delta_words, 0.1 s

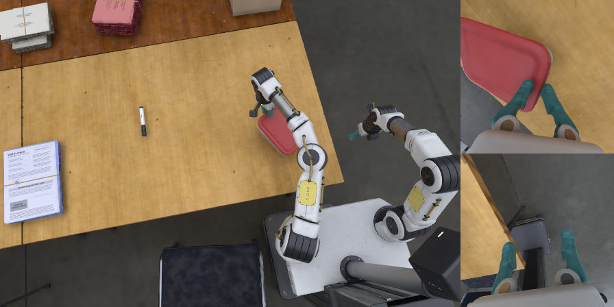R 501 1179 419, 0 100 0, 98 0 19, 72. L 129 1146 506, 17 97 -19, -65 26 72, 12. Camera 1264, -1 96 28, 100 2 0

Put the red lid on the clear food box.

R right 0 L left 4 down 5 away 4 tipnear 1 tipright 1 close 5
